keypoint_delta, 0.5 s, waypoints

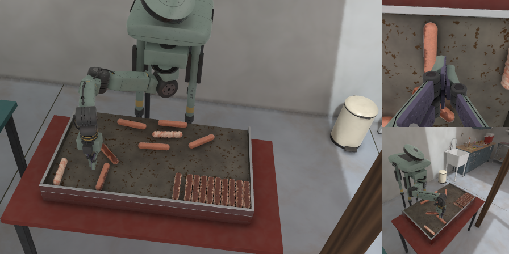R -280 1182 1039, 1 100 0, -100 1 5, 0. Base. Camera 1284, 6 68 73, 100 -9 0

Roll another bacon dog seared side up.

R370507509504501501495501501 B500500500
